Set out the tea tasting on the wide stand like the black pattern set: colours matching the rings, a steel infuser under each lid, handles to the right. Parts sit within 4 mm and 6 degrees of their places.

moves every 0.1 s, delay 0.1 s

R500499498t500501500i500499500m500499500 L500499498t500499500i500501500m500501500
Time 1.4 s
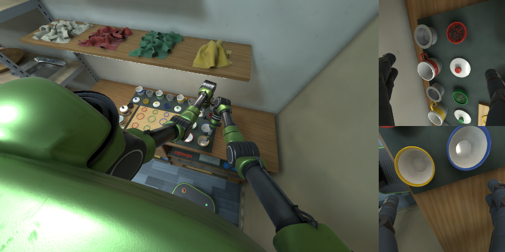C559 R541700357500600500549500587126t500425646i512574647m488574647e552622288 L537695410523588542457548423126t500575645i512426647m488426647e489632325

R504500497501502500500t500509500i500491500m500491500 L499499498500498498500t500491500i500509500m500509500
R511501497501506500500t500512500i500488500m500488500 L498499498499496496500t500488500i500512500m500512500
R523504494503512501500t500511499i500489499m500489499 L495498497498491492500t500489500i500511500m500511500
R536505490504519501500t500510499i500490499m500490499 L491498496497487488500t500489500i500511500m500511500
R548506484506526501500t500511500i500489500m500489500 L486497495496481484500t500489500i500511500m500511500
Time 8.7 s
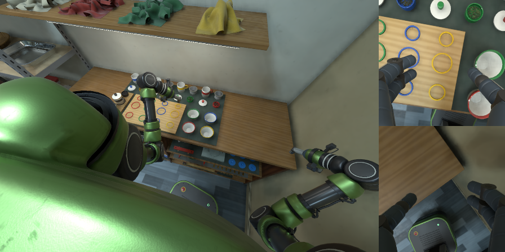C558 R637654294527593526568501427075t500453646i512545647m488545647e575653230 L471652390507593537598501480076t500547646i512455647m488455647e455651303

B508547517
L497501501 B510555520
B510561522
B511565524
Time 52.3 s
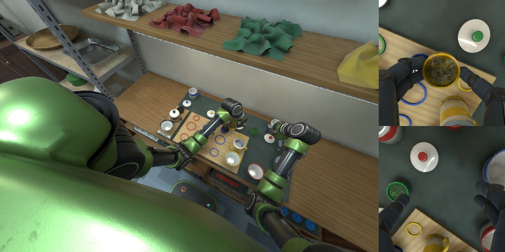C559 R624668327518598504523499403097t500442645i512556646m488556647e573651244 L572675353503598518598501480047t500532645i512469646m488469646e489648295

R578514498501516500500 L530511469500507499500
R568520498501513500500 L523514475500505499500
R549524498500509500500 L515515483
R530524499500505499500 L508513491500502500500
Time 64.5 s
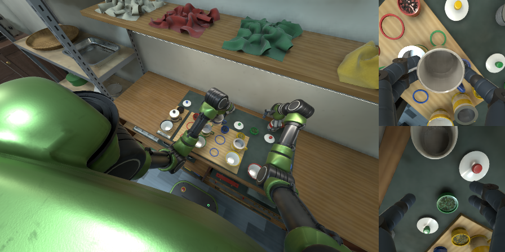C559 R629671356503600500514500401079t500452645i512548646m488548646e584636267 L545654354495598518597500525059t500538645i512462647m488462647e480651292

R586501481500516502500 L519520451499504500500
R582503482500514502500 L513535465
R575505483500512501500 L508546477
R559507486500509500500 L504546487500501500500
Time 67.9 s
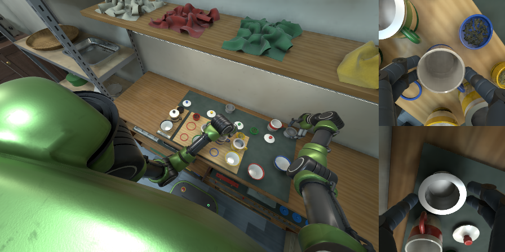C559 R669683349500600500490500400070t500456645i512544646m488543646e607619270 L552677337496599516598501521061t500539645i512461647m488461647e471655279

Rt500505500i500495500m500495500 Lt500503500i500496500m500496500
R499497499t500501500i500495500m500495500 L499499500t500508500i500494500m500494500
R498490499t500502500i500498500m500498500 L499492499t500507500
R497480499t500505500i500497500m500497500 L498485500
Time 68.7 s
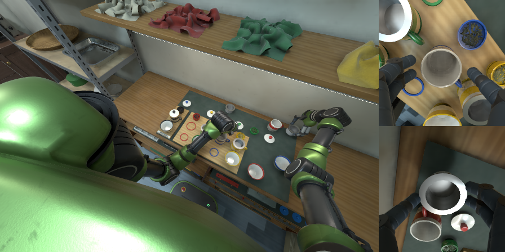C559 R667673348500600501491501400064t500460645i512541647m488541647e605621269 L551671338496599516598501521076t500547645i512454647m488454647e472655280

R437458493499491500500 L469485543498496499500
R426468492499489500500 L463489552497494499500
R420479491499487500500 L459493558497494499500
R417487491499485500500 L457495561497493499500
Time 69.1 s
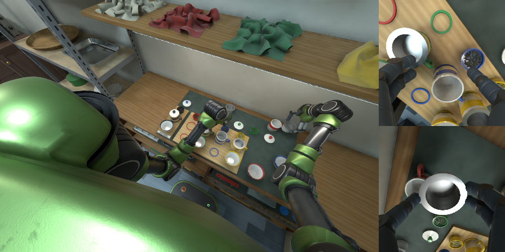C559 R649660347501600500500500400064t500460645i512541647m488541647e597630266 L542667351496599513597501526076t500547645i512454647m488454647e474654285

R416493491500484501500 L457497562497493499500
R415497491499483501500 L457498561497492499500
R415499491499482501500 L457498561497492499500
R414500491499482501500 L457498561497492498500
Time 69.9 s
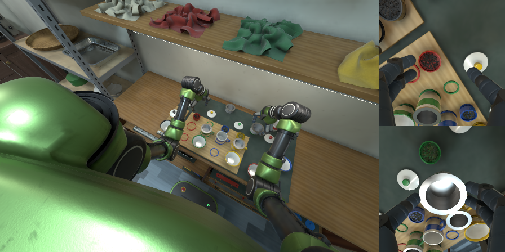C559 R597658342501600500536500407064t500460645i512541647m488541647e574645257 L516666389498600504591500541076t500547645i512454647m488454647e473648306

R416502491499484501500 L458508560498493499500
R417503490499485500500 L459512558498494499500
R421504490500487500500 L464518551499495499500
R428506491500489500500 L470522542499496499500
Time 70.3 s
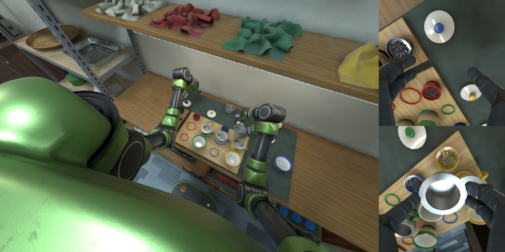C559 R571658339501600500551499414064t500460645i512541647m488541647e564648253 L504669408499600501588500548076t500547645i512454647m488454647e470642318

R444508493500492501500 L480524528500497499500
R460509494 L488522516
R478508496500497501500 L495515506
R490505497
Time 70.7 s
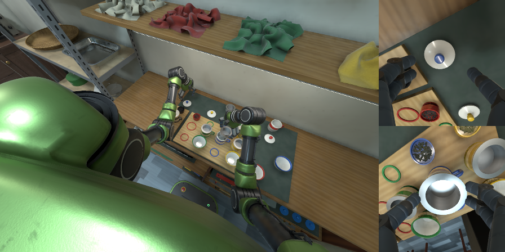C559 R553661337501600499558499419064t500460645i512541647m488541647e558650250 L498676418500600499586500550076t500547645i512454647m488454647e468638325

hold
hold
hold
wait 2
R501499498 L501499498
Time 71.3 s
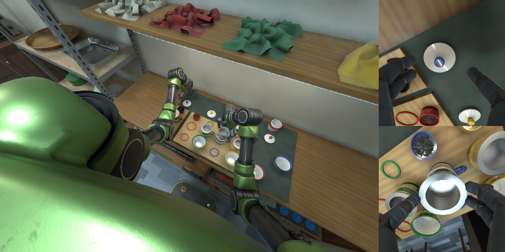C559 R551662337500600500559499420064t500460645i512541647m488541647e557651249 L497678418500600500586500551076t500547645i512454647m488454647e468638325

R502500498 L502499498
hold
R502500498
hold
hold
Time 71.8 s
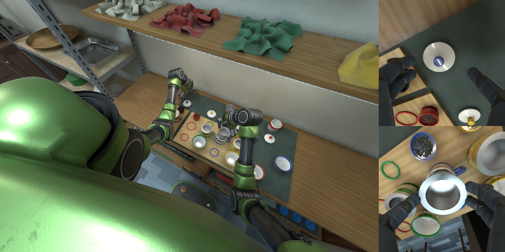C559 R552662337500600500559499419064t500460645i512541647m488541647e557651249 L497678418500600500586500551076t500547645i512454647m488454647e468638325

hold
R499501499500500501500 L500505497t500493500i500506500m500506500
R499504499 L500511495t500488500i500511500m500512500
R499511499 L500518495t500488500i500511500m500512500
R499517499 L500520496t500488500i500512500m500512500
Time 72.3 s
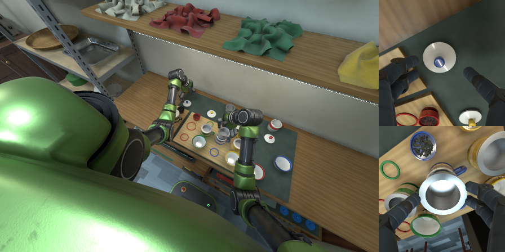C559 R552663337500600499559500419064t500460645i512541647m488541647e557651249 L497680418500600500586500551061t500539645i512461647m488462647e468638325

R500523499 L500518497t500488500i500512500m500512500
R500526499 L500515498t500488500i500513500m500512500
R500524499 L500509498t500495500i500505500m500504500
R500519499 Lt500496499i500504499m500504499
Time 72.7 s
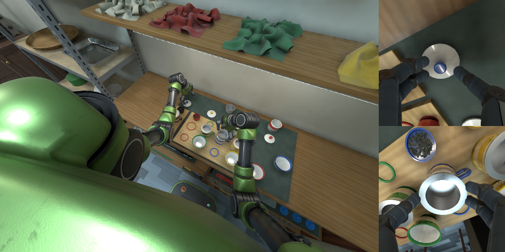C559 R552670337500600499559500420064t500460645i512541647m488541647e557652246 L497686417500600500586500551033t500525645i512475647m488475647e467639323

R500512498 Lt500497500i500504500m500504500
Li500503499m500502499
Lt500496499i500504499m500503499
Lt500499500i500501500m500501500
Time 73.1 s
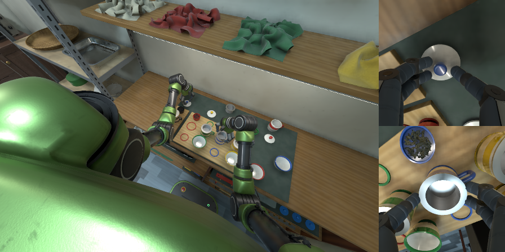C559 R551674337500600499559500419064t500460645i512541647m488541647e557652244 L497687417500600500586500551025t500521645i512479646m488479646e467640323

Lt500497499i500503500m500503500
Lt500500501i500501501m500502501
Rt500503500i500497500m500497500 L500499499t500499500i500501500m500501500
Rt500501500i500499500m500499500 Lt500498500i500503500m500502500
Rt500499500i500501500m500501500 L500499500t500496500i500505500m500505500
Rt500498500i500502500m500502500 Li500505500
Rt500497500i500504500m500504500 Lt500496500i500505500m500504500
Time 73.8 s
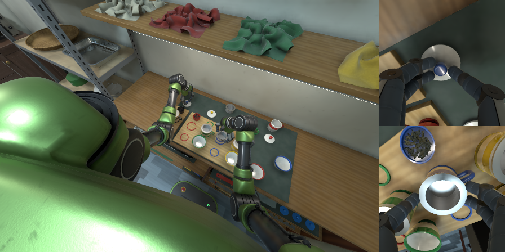C559 R552674337500600499559500419066t500459645i512542647m488542647e557652244 L497687417500600500586500551017t500517645i512484647m488483646e467640323

Rt500496500i500505500m500505500 Lt500496500i500505500m500505500
R500498499t500493500i500505500m500505500 Lt500496500i500505500m500505500
R501493499 Lt500500501i500501500m500501500
R503487500 L500498499t500497499i500503499m500502499
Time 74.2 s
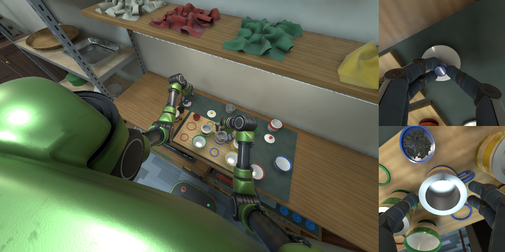C559 R552674337500600499559500419077t500453646i512547647m488546647e557652244 L497687417500600500586500551011t500515646i512487647m488487647e467639323

R512484502 L501490498t500493497i500505498m500504498
R523484505500499500500 L502480497
R539487508501498499500 L506462492500501500500t500493497i500507497m500505498
R553491512501497498500 L511449483500503500500m500506498
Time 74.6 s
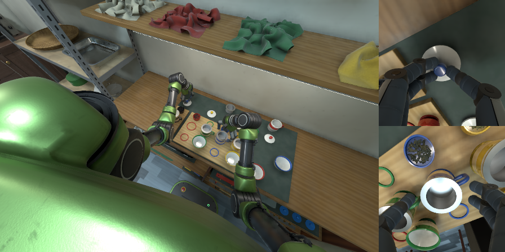C559 R555670338500600500560500420080t500451645i512548647m488547647e558652246 L497684417500600500586500551010t500514645i512487647m488487647e468639323

R564494514502497497500 L521444469500507500500
R570497515502496497500 L530447455500511500500
R573498516503495497500 L539458442500515501500
R573499516503495496500 L544469434499518501500
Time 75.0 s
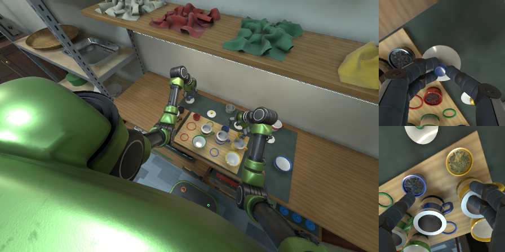C559 R575668343502600501563500422080t500451645i512548647m488547647e563649252 L504667408501600501590499544009t500514645i512488647m488487647e469641321

R573499517504495496500 L547480430499521500500
R573499516504495496500 L549488428499523500500
R573499516504495496500 L549494427499524500500
R573499516504495496500 L549498427499525500500
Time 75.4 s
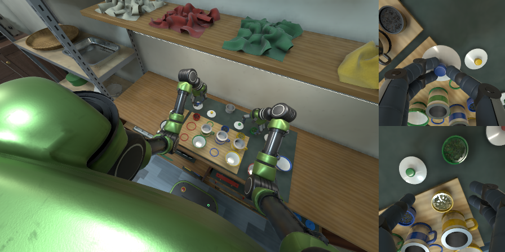C559 R597668349506600505567500426080t500451645i512548647m488547647e572645258 L518661387500600501597500523009t500514645i512488647m488487647e473645312

R572499517504495496500 L549500427499525500500
R572499517504495496500 L549500427499525500500
R572499517504495497500 L549501427499524500500
R570500516503495497500 L548502428499523499500
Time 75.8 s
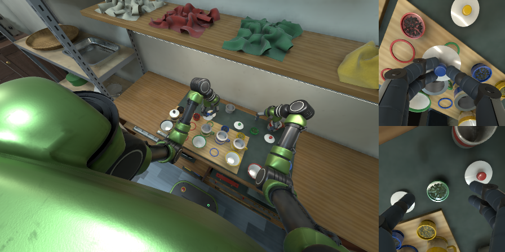C559 R620668354509599509571500430080t500451645i512548647m488547647e583638265 L533661365499600501600501497009t500514645i512488647m488487647e477649303

R565500514503496497500 L546504431499521499500
R556501512 L542506436499518499500
R543501509502498498500 L533509449499513500500
R531502507 L523510463500508500500
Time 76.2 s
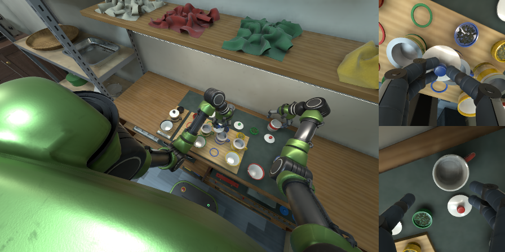C559 R640669359511599512574500433080t500451645i512548647m488547647e595627271 L547662344500600500597500475009t500514645i512488647m488487647e479651294

R517501504 L513508479
L506504489500502499500
hold
L499500498
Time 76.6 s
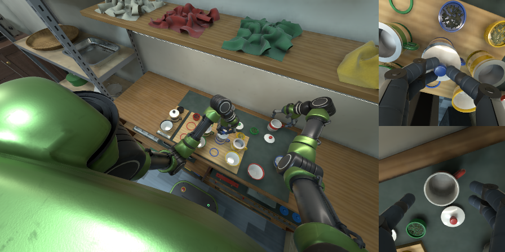C559 R646669361511599513575500433080t500451645i512548647m488547647e600621274 L552665337500600500595500470009t500514645i512488647m488487647e480652291

hold
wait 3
R498499500 L498500500
R497499500 L498500501
hold
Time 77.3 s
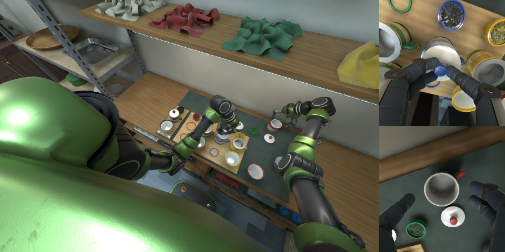C559 R646669361511599513575500433080t500451645i512548647m488547647e600621274 L552665337500600500595500470009t500514645i512488647m488487647e480652290

hold
hold
hold
R499506499500498500500t500501500i500499500m500499500 L499501499500500502500
R499514499t500505500i500496500m500496500 L500503499501500504500
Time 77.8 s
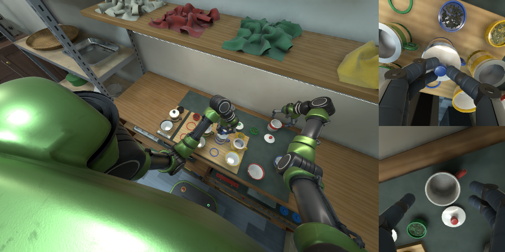C559 R646669361511599513575500433080t500451645i512548647m488547647e599621274 L552665337500600500595500470009t500514645i512488647m488487647e480652291

R499522499500497500500t500501500i500499500m500499500 L500505499501500505500
R499525499t500505500i500497500m500496500 L500507499
R499523498t500501500m500499500 L499508499
R499519499t500504500i500497500m500497500 L499508499500500500500
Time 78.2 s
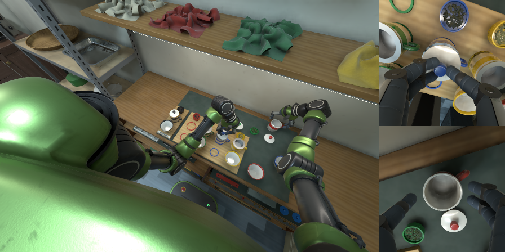C559 R646675361511599513576500435075t500454645i512546647m488545647e600621274 L552666337496600501595504470009t500514645i512488647m488487647e481651291

R498512499t500499500i500499500m500499500 L498506499
Rt500499500m500500499
R498501499t500499500m500501500
hold
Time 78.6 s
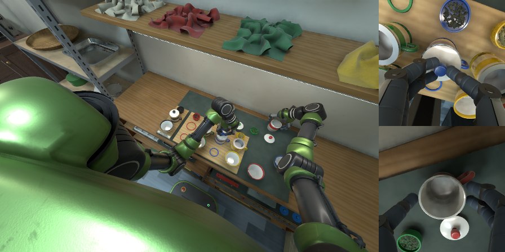C559 R646680361511599513576500436071t500455646i512544647m488543646e600621274 L552669337496600501595504470009t500514645i512488647m488487647e480652290

hold
Rt500504500i500496500m500495500 Lt500495499i500504499m500504499
R499499499t500505500i500495500 Lt500498500i500502500m500501500
Rt500505500i500495500m500495500 Lt500501500i500499500m500499500
Rt500505500i500495500m500495500 Lt500502500i500498500m500498500
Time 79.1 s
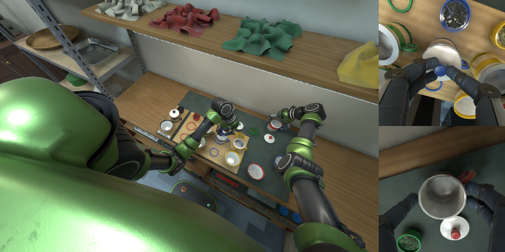C559 R646680361511599513576500436066t500458646i512541647m488541646e600621274 L552669337496600501595504470010t500514645i512487647m488487647e480652290

R499499499t500505500i500495500m500495500 Lt500503499i500497499m500497499
R499498499t500499500i500500499m500495500 L500499499t500504500i500496500m500496500
R499490499t500504500i500497500m500497500 L500493499t500512500i500487500m500488500
R497480499t500510498i500493499m500494499 L499487500t500519500i500480500m500481500
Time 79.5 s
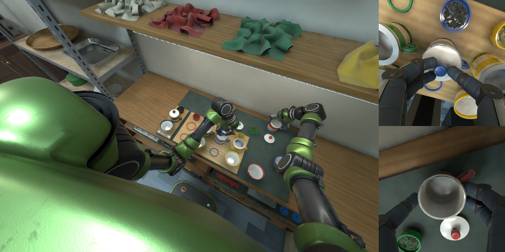C559 R646680361511599513576500436062t500460646i512539647m488538647e600621274 L552669337496600501595504470016t500517645i512484647m488484646e480652290

R491464499t500515498i500490499m500492499 L494482502t500525500i500475500m500476500
R482451499501501499500t500513498m500491499 L488481505t500522500i500477500m500477500
R465445499t500513498i500489499m500489499 L477482511501499499500
R449447499500503500500 L466485518502498499500t500507500
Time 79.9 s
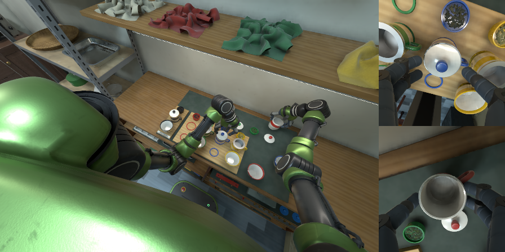C559 R644672361511598513576500435059t500462645i512538647m488538647e598622273 L551665337496600501595504470066t500542646i512459647m488460647e481651291

R433456500500504500500 L454488524503497499500
R423467500499505500500 L446491529503496499500
R417479500499505500500 L442494531504496499500
R415487500500505500500 L440496532504495499500
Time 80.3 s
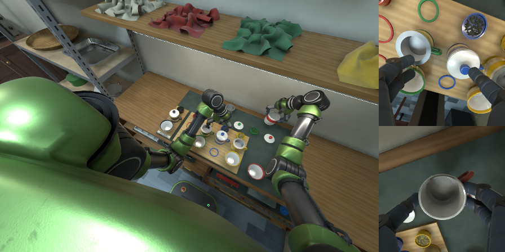C559 R627658361512598513574500433059t500462645i512538647m488538647e589630272 L539660344497600503596503472080t500549646i512452647m488452647e477652292

R414493500500506501500 L440498532505495499500
R414497500500507501500 L440498532505495498500
R413499500500507501500 L440499531506495498500
R414499500500507500500 L440499531506494498500
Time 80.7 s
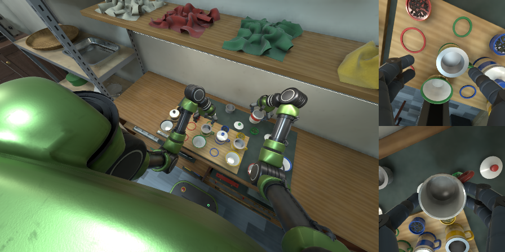C559 R601655362513598512570500428059t500462645i512538647m488538647e576637269 L521660355499600507597503478080t500549646i512452647m488452647e470653292

R413499500500507500500 L440500531507493498500
R414499500500507500500 L440500532507493498500
R414499500500507501500 L441499532507493498500
R414499500500507501500 L441499532507494499500
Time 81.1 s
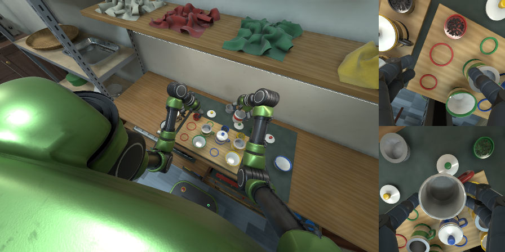C559 R574655362514598511564500423059t500462645i512538647m488537647e564641267 L502660365501599514599501484080t500549646i512452647m488452647e465654292

R414499500500507501500 L441499532507494499500
R414500500500507500500 L441499531506494500500
R414500499501506500500 L441499531506494500500
R415499499501506500500 L441499531506494500500
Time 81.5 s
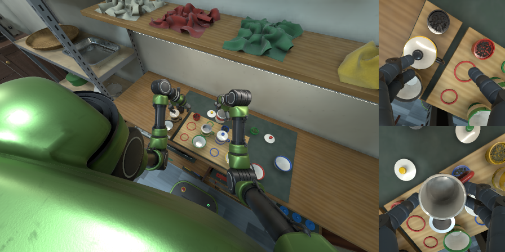C559 R547655363514599510557500418059t500462645i512538647m488538647e552641267 L484660376502598521600500491080t500549646i512452647m488452647e460653294

R417498499501505501500 L441499531506495500500
R422499500501505501500 L441499531505495500500
R433507499 L441500531504496500500
R445517499500503500500 L443500531504496501500
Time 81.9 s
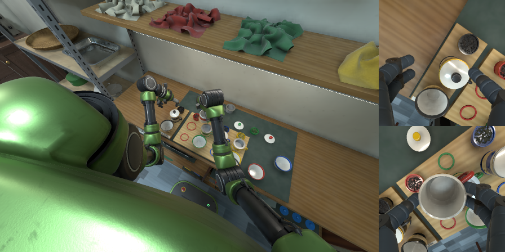C559 R521655363515598509552500415059t500462645i512538647m488537647e541640268 L466660386501596527600500497080t500549646i512452647m488452647e455652299

R460534499 L448501528503497501500
R474546499 L455501524
R486547498 L465502518502498500500
R494539498 L475502513
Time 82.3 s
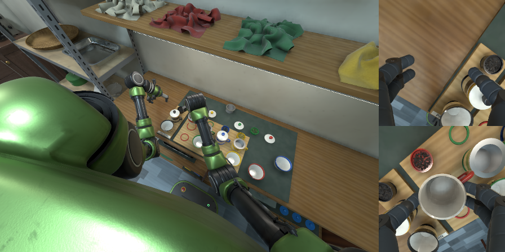C559 R506663363515598509550500413059t500462645i512538647m488537647e536639267 L449660396500596529600500500080t500549646i512452647m488452647e450649306

R498524498 L485501507
hold
R500504498
hold
